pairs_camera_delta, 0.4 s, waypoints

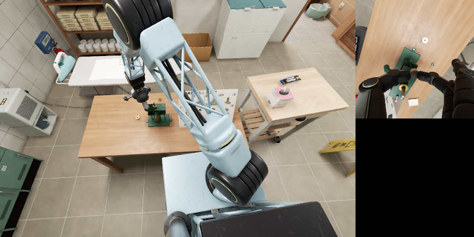R -229 -95 1021, -3 44 90, -47 -80 37, 13, tips 0 -21 158, 30 99 175, 0 15 160, -30 103 173. Base. Camera 1882, 0 -49 -87

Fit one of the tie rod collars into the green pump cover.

position x=+25 y=-4 z=+1 rotation rx=-0.6 ry=+1.8 rz=+2.1 grip=-13 thumb thumb_x=+0 thumb_y=+7 thumb_z=-3 index index_x=+0 index_y=+0 index_z=+0 middle middle_x=+0 middle_y=-10 middle_z=-5 ring ring_x=+0 ring_y=+5 ring_z=-3 | base forward=+0 left=+0 turn_left=+0.0
